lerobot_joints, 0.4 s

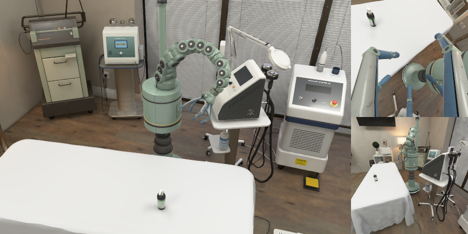R joints 36 13 -21 20 8 28 -116, 312 -229 1030, -53 -28 -80, -19 96 -21, 98, tips 0 -56 191, 107 -35 187, 33 45 191, -32 45 192, -62 -20 191. Torso joints 198. Camera 770 -2056 2302, -25 79 -56, 95 31 0
{"j1.pos": 36.4, "j2.pos": 12.8, "j3.pos": -21.2, "j4.pos": 19.6, "j5.pos": 7.9, "j6.pos": 28.0, "j7.pos": -115.9, "grip.pos": 54, "thumb_x.pos": 0.0, "thumb_y.pos": -55.6, "thumb_z.pos": 191.3, "index_x.pos": 106.8, "index_y.pos": -34.7, "index_z.pos": 186.7, "middle_x.pos": 32.6, "middle_y.pos": 44.9, "middle_z.pos": 191.2, "ring_x.pos": -32.4, "ring_y.pos": 44.6, "ring_z.pos": 191.9, "little_x.pos": -61.9, "little_y.pos": -20.1, "little_z.pos": 191.4, "t1.pos": 197.9}

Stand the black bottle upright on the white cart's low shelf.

{"j1.pos": 42.5, "j2.pos": 14.1, "j3.pos": -21.2, "j4.pos": 20.2, "j5.pos": -3.5, "j6.pos": 24.0, "j7.pos": -128.7, "grip.pos": 54, "thumb_x.pos": 0.0, "thumb_y.pos": -55.0, "thumb_z.pos": 191.2, "index_x.pos": 107.0, "index_y.pos": -34.9, "index_z.pos": 186.6, "middle_x.pos": 32.8, "middle_y.pos": 45.1, "middle_z.pos": 191.6, "ring_x.pos": -32.7, "ring_y.pos": 44.4, "ring_z.pos": 191.8, "little_x.pos": -62.2, "little_y.pos": -20.3, "little_z.pos": 191.5, "t1.pos": 197.9}
